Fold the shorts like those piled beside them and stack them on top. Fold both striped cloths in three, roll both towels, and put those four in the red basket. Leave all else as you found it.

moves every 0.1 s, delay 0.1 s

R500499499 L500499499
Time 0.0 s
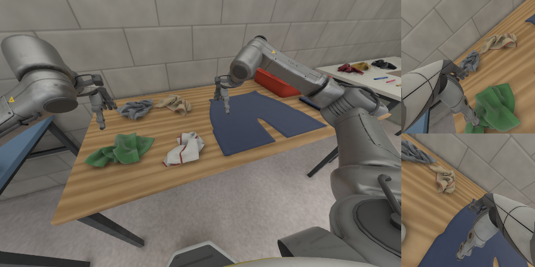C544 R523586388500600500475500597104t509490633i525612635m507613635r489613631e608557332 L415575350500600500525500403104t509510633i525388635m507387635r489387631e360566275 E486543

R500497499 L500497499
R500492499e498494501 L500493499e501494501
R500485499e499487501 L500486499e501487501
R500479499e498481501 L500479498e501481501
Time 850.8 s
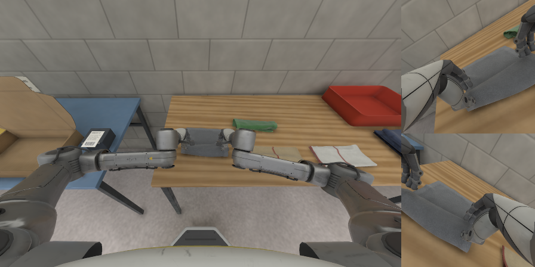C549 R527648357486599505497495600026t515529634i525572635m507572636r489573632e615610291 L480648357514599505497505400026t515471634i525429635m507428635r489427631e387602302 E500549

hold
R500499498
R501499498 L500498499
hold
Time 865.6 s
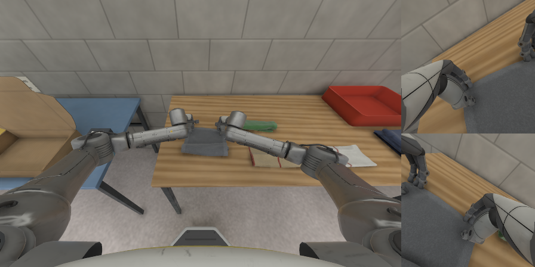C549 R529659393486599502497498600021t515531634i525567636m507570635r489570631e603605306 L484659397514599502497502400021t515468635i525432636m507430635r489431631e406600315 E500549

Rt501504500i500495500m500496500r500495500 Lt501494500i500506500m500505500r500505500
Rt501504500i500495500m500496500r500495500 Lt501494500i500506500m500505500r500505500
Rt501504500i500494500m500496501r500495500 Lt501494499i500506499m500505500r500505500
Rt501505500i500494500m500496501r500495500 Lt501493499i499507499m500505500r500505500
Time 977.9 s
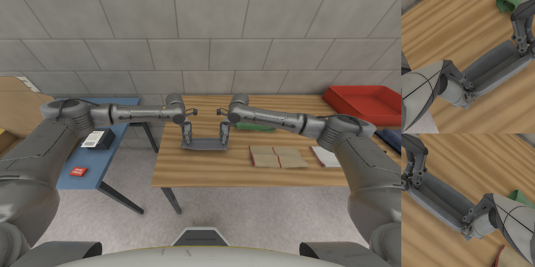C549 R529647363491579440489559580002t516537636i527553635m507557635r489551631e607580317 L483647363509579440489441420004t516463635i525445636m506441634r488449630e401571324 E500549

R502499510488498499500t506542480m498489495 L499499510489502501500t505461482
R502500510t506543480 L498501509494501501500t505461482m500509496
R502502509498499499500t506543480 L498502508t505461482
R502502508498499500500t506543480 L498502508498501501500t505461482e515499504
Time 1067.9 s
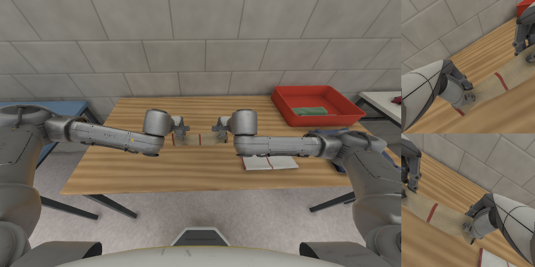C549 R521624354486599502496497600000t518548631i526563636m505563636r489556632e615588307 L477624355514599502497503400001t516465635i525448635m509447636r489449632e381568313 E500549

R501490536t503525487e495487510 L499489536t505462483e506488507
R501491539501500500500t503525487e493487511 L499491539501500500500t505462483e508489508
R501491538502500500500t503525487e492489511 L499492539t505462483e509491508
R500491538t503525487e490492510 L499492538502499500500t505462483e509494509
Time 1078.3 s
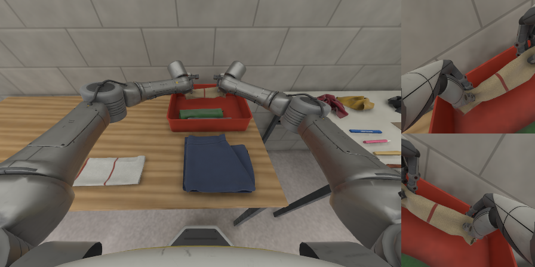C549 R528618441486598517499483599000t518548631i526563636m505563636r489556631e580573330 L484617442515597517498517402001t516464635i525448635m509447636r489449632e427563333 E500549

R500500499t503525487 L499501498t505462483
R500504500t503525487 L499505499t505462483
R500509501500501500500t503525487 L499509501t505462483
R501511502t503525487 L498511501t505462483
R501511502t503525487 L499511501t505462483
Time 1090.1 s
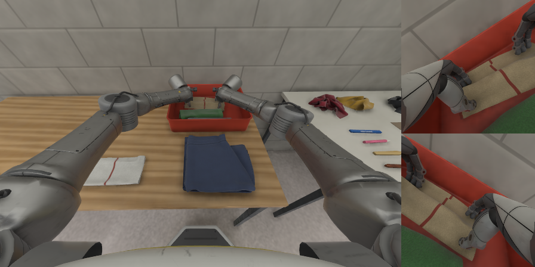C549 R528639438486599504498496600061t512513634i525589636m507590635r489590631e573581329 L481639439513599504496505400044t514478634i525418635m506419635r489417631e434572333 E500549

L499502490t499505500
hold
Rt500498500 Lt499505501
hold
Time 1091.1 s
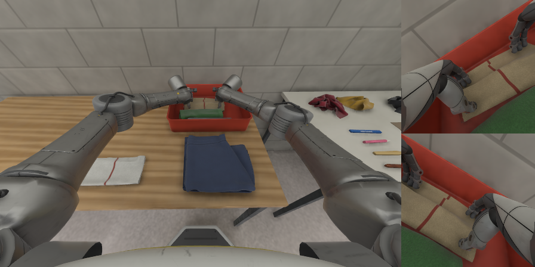C549 R528639438486599503498496600068t512509634i525593636m507592635r489593631e572580330 L481639437513599504496505400053t513484634i525415635m506415636r489414631e430572332 E500549

R500501501500500500500t499491499 L500502501t497520498i500489500m500489500r500489500
R500501501 L500502501500500500500t498516498r500493500
R500501501t500504501i500498500m500498500r500497500 L499502501
R500500501t501516501i500493500m500495499r500494500 L499501500t500503499
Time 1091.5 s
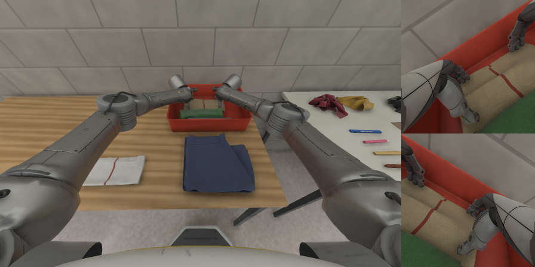C549 R528639439486599503498497600085t510498633i525599636m507598635r489599631e570580330 L481639438513599503496504400088t510505633i525401635m506402636r489401631e433572332 E500549

Rt501526501i499488500m500493500 L499500500t500493502i500504501m500502500r500502500
Rt501523500r500496500 L499500501500500500500t501482503i500508501m500504500r500506500
Rt500513499i500493500m500494500r500495500 L499500501t501473502i500512500m500506499r500506500
Rt500506498i500494499m500492499r500492500 L500501501t501475501m500505499
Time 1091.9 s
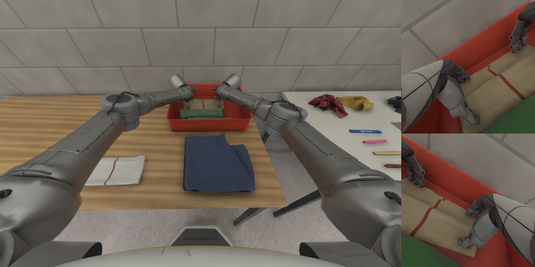C549 R528639440486599503498497600057t513517635i524588636m507592635r489594631e568579331 L481639439513599503497503400084t510504633i525404636m506403636r489403631e436572333 E500549

Rt499502499i501494499m500491500r500490500 L500502501t500483499i500506499m500505499r500504500
Rt499500499m500493500r500489500 L500502501t498510499i500488500m500494501r500494500
Rt499499500m500495500r500491500 L500502500t497516499i500487500
Ri500499500r500493500 Lt497518499
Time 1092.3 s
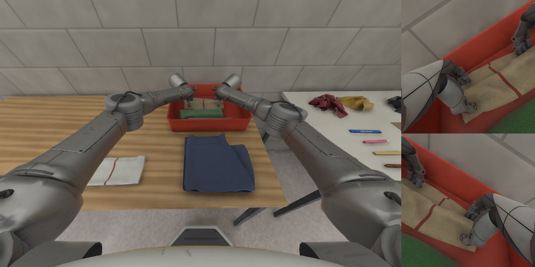C549 R528639440486599503498497600044t514521633i525581635m507583635r489583631e568579330 L481639441513599502496503400060t513485634i525411636m506407635r489406631e439572333 E500549

Rt499499501 Lt498513499
Rm500498501r500497500 Lt499508499
hold
Ri500499500r500498500 Lt500501499
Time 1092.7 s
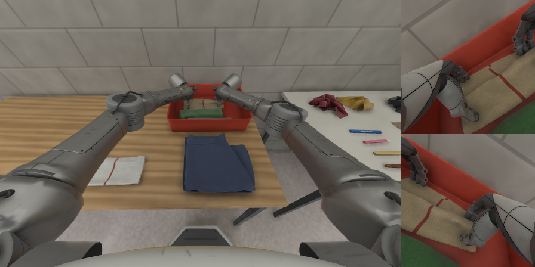C549 R528639440486599503498497600043t514521634i525580635m507580635r489576631e568579330 L481639441513599502497503400086t510503633i525401635m506401636r489400631e439572333 E500549

Rm500498500r500498500 Lt500499500
Ri500499501 Lt500498500
Lt501496501
Rt499495500i500504501m500505500r500506501 Lt501495500
R501501497t498487500i500513500m500515500r500518501 Lt501494501
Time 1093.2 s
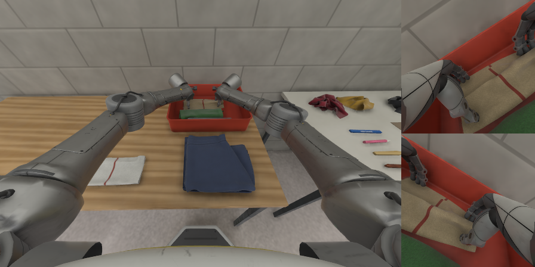C549 R528639440486599503498497600042t514521634i525580636m507578635r489574631e569579330 L481639441513599502497503400087t510503633i525401635m506401636r489400631e439572333 E500549

R500500496t497483500i500519500m500519501r500525500
Rt497484500m500518500r500521499 Lt501494501
Rt498487499m500513499r500513498
R500500497t499491499m500509499r500504499 Lt501493501
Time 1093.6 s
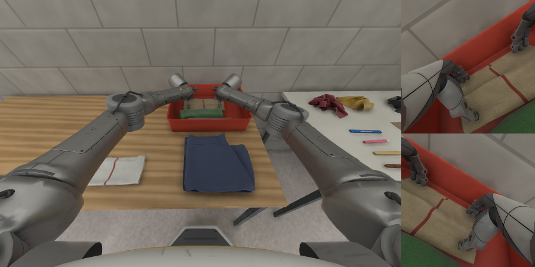C549 R528639440486599503498497600077t511505634i525598636m507598636r489599632e569580330 L481639441513599502497503400084t510501633i525401635m506401636r489400631e439572333 E500549

Rm500502500
Rt500499500i500501500r500498500 Lt501494500
Rt500508501i500498500m500496500r500495500 Lt501494500
Rt501516501i500495500m500495500
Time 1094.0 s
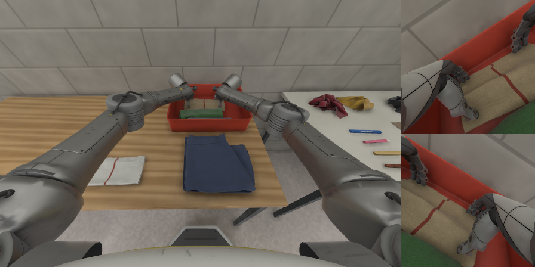C549 R528639439486599503498497600085t510499634i525599636m507602635r489601631e570580330 L481639441513599502497503400081t511498634i525401635m506401636r489400631e439572333 E500549

Rt501521500i499491500m500494500
Rt501516500r500497500
Rt500508499i500495500m500495500r500494500
Rt499503500i500496500m500494500r500492500
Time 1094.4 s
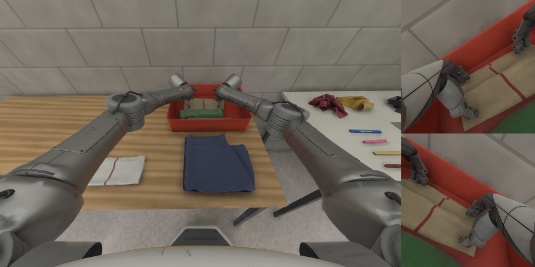C549 R528639439486599503498497600060t513518634i524591636m507596635r489596631e570580330 L481639441513599502497503400080t511496633i525401635m506401636r489400631e439572333 E500549

Rt499501500m500494500r500491500 Lt500497501
Rt499500500i500497500m500495500r500493500 Lt500498501
Rm500496500r500494500
hold
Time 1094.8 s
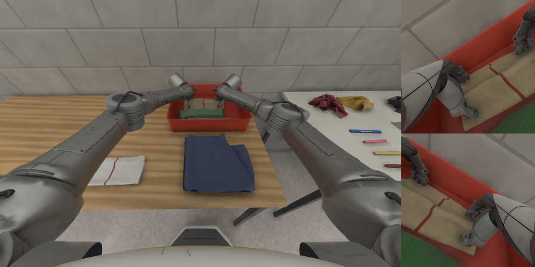C549 R528639439486599503498497600054t513518634i524587636m507590635r489585631e570580330 L481639441513599502497503400080t511496634i525401635m506401636r489400631e439572333 E500549

Ri501499500m500498500r500497500
Rm500498500 Lt500499500
Rm500499500
Rt499496500i500503500m500503500r500504501
Rt498489500i500510500m500509500r500513501
Rt497484500i500514500m500513500r500517500 Lt500499500
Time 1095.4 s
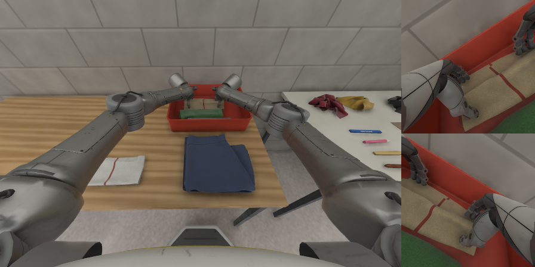C549 R528639439486599503498497600053t513518634i525586636m507588635r489583631e570580330 L481639441513599502497503400080t511496634i525401635m506401636r489400631e439572333 E500549

Rt498485500r500515499 Lt500500501
Rt498488499 Lt500501500
Rt499492499
hold
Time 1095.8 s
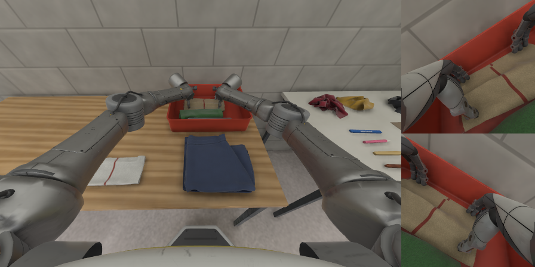C549 R528639439486599503498497600082t511502634i525600636m507600635r489601631e570580330 L481639441513599502497503400080t511497634i525401635m506401636r489400631e439572333 E500549

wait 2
R500499498t500504501m500499500r500497500 L500500497
Rt500510501i499498500m500498500r500494500 Lt500501500
R500498498t500512501i499496500m500497500
Rt500511501
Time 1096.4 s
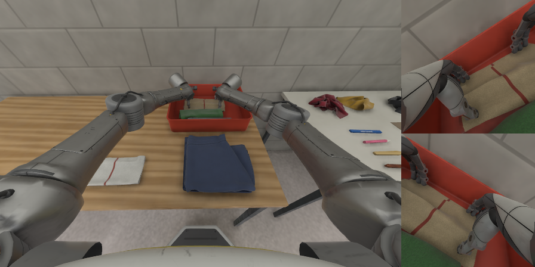C549 R528639439486599503498497600083t510500634i525600636m507600635r489599631e570580330 L481639441513599502496503400080t511497634i525401635m506401636r489400631e439572333 E500549

Rt500507500i500497500m500497500r500497500
Rt499493499i501503500m500503500r500505500 L499500497t500501500
Rt498490499i501505500
Rt498489499 L499499497
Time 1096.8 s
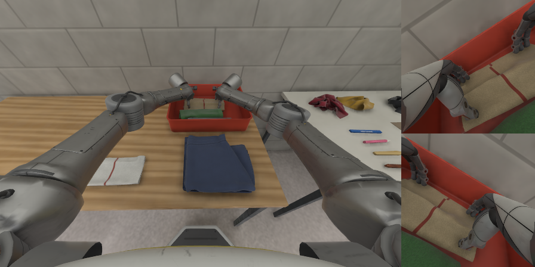C549 R528639439486599503498497600072t512509635i525596636m507597635r489596631e570580330 L481639441513599502496503400081t511497634i525401635m506401636r489400631e439572333 E500549

R500498498t499493499
Lt500501500
R500496497 L500498497
R499494497t500502500 L500495497
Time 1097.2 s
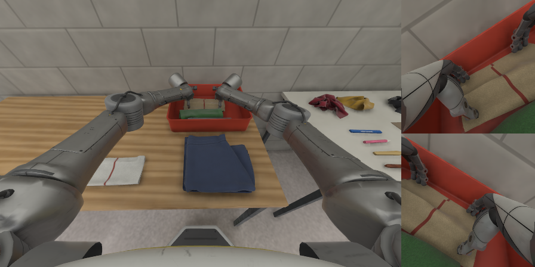C549 R528638439486599503498497600087t510498633i525601636m507601635r489601631e570579330 L481639441513599502496503400081t511498634i525401635m506401636r489400631e439572332 E500549

R500492498t501504501 L500492497
R500487498 L499486497
R500482498e499489504 L499482497
R500478498 L499478497
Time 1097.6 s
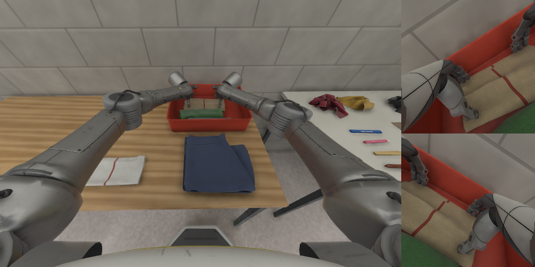C549 R528636439486599503498497600084t510501634i525601636m507601635r489601631e572578330 L481636441513599503497503400081t511498634i525401635m506401636r489400631e437571333 E500549

R500477498 L499477497
R500484498 L500484497
L500493497
hold
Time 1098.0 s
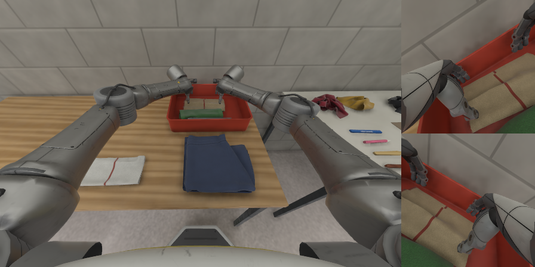C549 R528628439486599503498496600083t510501634i525601636m507601635r489601631e574574331 L481628441513599503497504400081t511498634i525401635m506401636r489400631e434567333 E500549

hold
hold
hold
R500499497 L499498496
R500499496
